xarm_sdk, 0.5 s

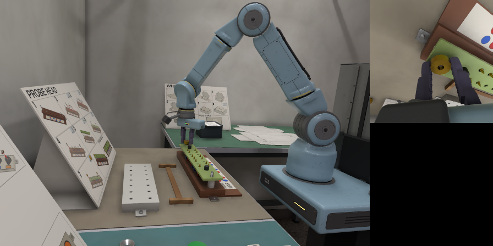R 461 -210 71, -1 1 -100, -65 76 1, 26. Base. Camera 680 713 306, -22 -96 -17, -97 22 7
arm.set_servo_cartesian([461.5, -210.0, 71.1, 179.3, 0.0, -139.5])
arm.set_gripper_position(308)
base.move(0.0, 0.0, 0.0)

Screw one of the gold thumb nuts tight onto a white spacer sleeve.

arm.set_servo_cartesian([447.2, -212.3, 71.0, 179.7, -0.6, -206.9])
arm.set_gripper_position(3)
base.move(0.0, 0.2, 0.0)
